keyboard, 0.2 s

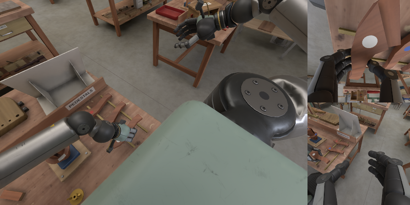R 108 314 535, -79 56 23, 17 -16 97, 48, tips 0 -33 145, 23 32 147, 0 32 147, -23 32 147. L -136 643 250, 17 91 36, -87 -3 49, 29, tips 0 25 144, 23 -22 147, 0 -22 147, -23 -22 147. Base. Head -46 56. Camera 1505, 0 83 55, 100 0 0

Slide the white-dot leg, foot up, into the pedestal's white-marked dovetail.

R> a41 f25 w8 k1 q5 l4 L> a18 r34 s15 i7 e3 l2 x15
